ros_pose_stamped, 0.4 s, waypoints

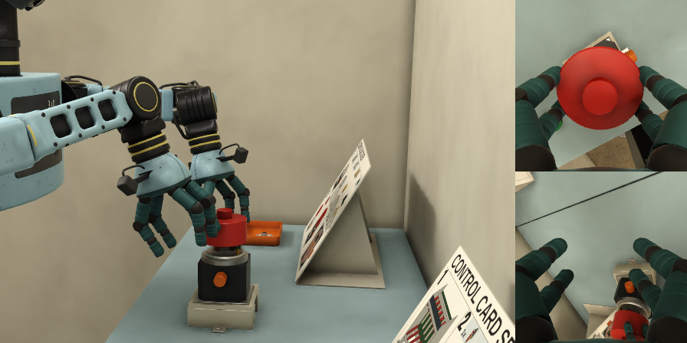R 450 -221 218, 35 0 -94, -89 30 -34, 64, tips 19 -41 131, 19 39 131, -19 39 131, -19 -39 131. L 467 7 185, 25 -15 -96, -50 -87 0, 68, tips 20 41 130, 19 -43 131, -19 -42 131, -19 40 131. Base. Camera 693 -1187 513, -13 97 -19, 99 14 1
right_pose: {position: {x: 0.4502, y: -0.2209, z: 0.2178}, orientation: {x: -0.584, y: 0.792, z: -0.106, w: 0.146}}
right_gripper: {position: 0.0636}
right_thumb: {thumb_x: 0.0190, thumb_y: -0.0406, thumb_z: 0.1310}
right_index: {index_x: 0.0186, index_y: 0.0391, index_z: 0.1310}
right_middle: {middle_x: -0.0186, middle_y: 0.0389, middle_z: 0.1313}
right_ring: {ring_x: -0.0186, ring_y: -0.0390, ring_z: 0.1312}
left_pose: {position: {x: 0.4672, y: 0.0068, z: 0.1846}, orientation: {x: 0.955, y: -0.256, z: 0.143, w: 0.039}}
left_gripper: {position: 0.0677}
left_thumb: {thumb_x: 0.0198, thumb_y: 0.0407, thumb_z: 0.1303}
left_index: {index_x: 0.0186, index_y: -0.0432, index_z: 0.1311}
left_middle: {middle_x: -0.0186, middle_y: -0.0415, middle_z: 0.1313}
left_ring: {ring_x: -0.0186, ring_y: 0.0396, ring_z: 0.1310}
base: {forward: 0.0000, left: 0.0000, turn_left: 0.000}

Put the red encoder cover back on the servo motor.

right_pose: {position: {x: 0.4503, y: -0.2209, z: 0.2177}, orientation: {x: -0.584, y: 0.792, z: -0.105, w: 0.146}}
right_gripper: {position: 0.0699}
right_thumb: {thumb_x: 0.0190, thumb_y: -0.0431, thumb_z: 0.1308}
right_index: {index_x: 0.0186, index_y: 0.0433, index_z: 0.1307}
right_middle: {middle_x: -0.0186, middle_y: 0.0428, middle_z: 0.1310}
right_ring: {ring_x: -0.0186, ring_y: -0.0429, ring_z: 0.1310}
left_pose: {position: {x: 0.4664, y: 0.0065, z: 0.1691}, orientation: {x: 0.955, y: -0.256, z: 0.144, w: 0.039}}
left_gripper: {position: 0.0527}
left_thumb: {thumb_x: 0.0190, thumb_y: 0.0021, thumb_z: 0.1191}
left_index: {index_x: 0.0206, index_y: 0.0158, index_z: 0.1051}
left_middle: {middle_x: -0.0166, middle_y: 0.0155, middle_z: 0.1052}
left_ring: {ring_x: -0.0166, ring_y: -0.0154, ring_z: 0.1060}
base: {forward: -0.0001, left: 0.0002, turn_left: 0.000}
